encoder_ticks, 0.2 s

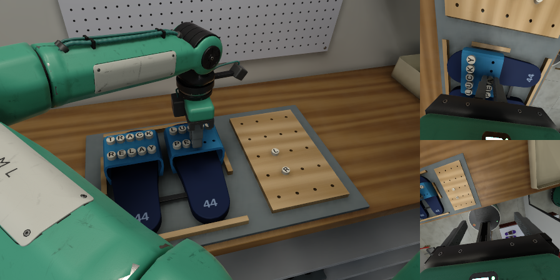R joints 124 43 -90 105 -60 104 -113, 488 -186 399, 0 0 -100, 0 -100 0, 110. L joints 98 49 -105 106 92 -80 -28, 567 245 96, 0 0 -100, -100 -10 0, 15. Torso joints 597. Camera 75 304 565, 71 -13 -69, -15 -99 3
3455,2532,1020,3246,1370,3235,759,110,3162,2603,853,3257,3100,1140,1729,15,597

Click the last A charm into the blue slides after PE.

3454,2531,1020,3244,1369,3236,758,110,3150,2600,850,3252,3091,1149,1729,0,597
